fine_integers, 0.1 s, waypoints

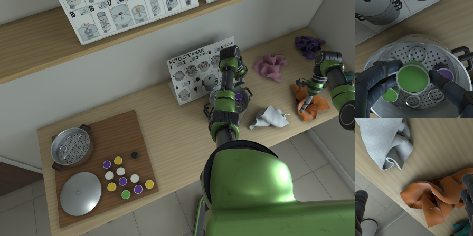R 696 -173 180, 7 1 -100, 100 0 7, 126, tips 0 -75 146, 12 74 147, -12 74 147. L 703 201 184, -1 11 -99, 10 -99 -11, 34, tips 0 27 145, 12 -24 146, -12 -25 146. Base. Camera 13 306 1131, 41 13 -90, 21 -98 -5
69590,-17255,18027,21886,21889,815,12610,0,-7485,14559,1151,7364,14674,-1151,7364,14674,70327,20062,18370,-30279,-1551,22,3423,0,2685,14487,1152,-2363,14591,-1151,-2532,14632,0,0,0

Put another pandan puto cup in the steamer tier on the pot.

69556,-17235,18050,21883,21886,812,12610,0,-7483,14560,1152,7360,14675,-1152,7360,14675,70327,20062,16370,-30281,-1560,22,1923,0,1904,14334,1151,-1782,14412,-1151,-1746,14426,-20,27,1
